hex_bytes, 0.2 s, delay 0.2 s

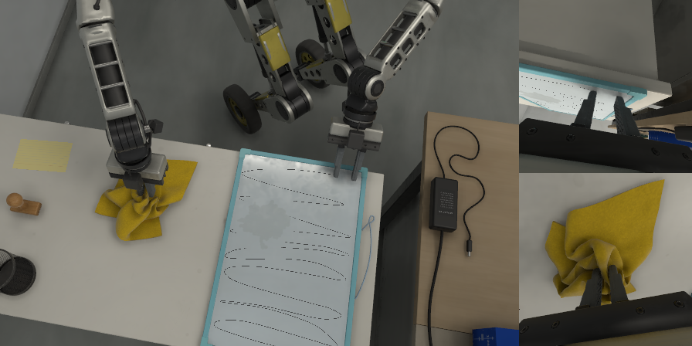R -258 980 331, -4 98 -20, 99 0 -16, 13. L 189 995 376, -13 72 -68, 98 0 -19, 30. Camera 1017, -1 94 35, 100 1 0

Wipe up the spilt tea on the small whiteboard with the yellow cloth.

8077FE76D8097EB7FF6C77388016C080480F800876
